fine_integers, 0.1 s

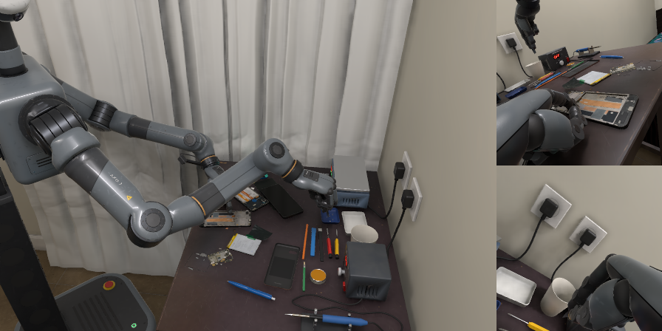R 611 -568 884, 18 -22 -96, 57 -77 29, 0, tips 16 41 124, 24 51 125, 6 44 67, -13 41 60. L 475 -232 732, -28 -29 -92, -25 94 -22, 0, tips 36 -78 95, 30 -110 120, 6 -40 65, -13 -37 59. Camera -87 -1131 1620, 50 66 -57, 79 -61 0
61101,-56764,88419,27228,8941,1530,0,1619,4072,12380,2384,5127,12500,560,4395,6744,-1335,4132,5985,47486,-23230,73167,3003,-27860,3725,0,3558,-7777,9464,2954,-11009,12032,560,-4049,6490,-1300,-3730,5927

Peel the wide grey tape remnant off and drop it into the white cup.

64229,-61218,88420,26640,9019,1753,18,1822,4684,12169,2291,4682,12340,560,4396,6774,-1333,4131,5950,47398,-22927,72089,3080,-27900,3100,0,3588,-7748,9484,2849,-9580,12396,560,-4051,6491,-1290,-3715,5919
